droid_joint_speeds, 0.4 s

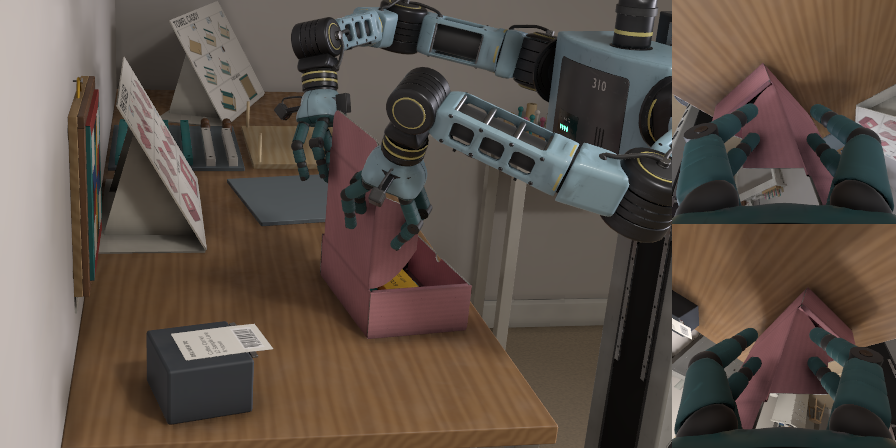R joints 101 40 -97 86 -65 73 5, 535 -101 184, 2 42 -91, -78 -56 -28, 53, tips 19 -35 131, 19 34 131, -19 35 131, -19 -35 131. L joints 77 42 -62 84 -83 91 1, 539 149 184, 1 -42 -91, 76 -58 28, 54, tips 19 35 131, 19 -35 131, -19 -36 131, -19 35 131. Torso joints 666. Base. Camera 1061 1380 661, -33 -88 -34, -94 33 6

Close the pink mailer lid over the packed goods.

[-0.19, 0.19, 0.09, 0.12, 0.18, -0.32, 0.22, 0.52, 0.000, 0.000, 0.000, 0.000, 0.000, 0.000, 0.000, 0.000, 0.000, 0.000, 0.000, 0.000, -0.24, 0.11, 0.15, 0.05, 0.24, -0.26, 0.23, 0.52, 0.000, 0.000, 0.000, 0.000, 0.000, 0.000, 0.000, 0.000, 0.000, 0.000, 0.000, 0.000, 0.000, 0.000, 0.000, 0.000]
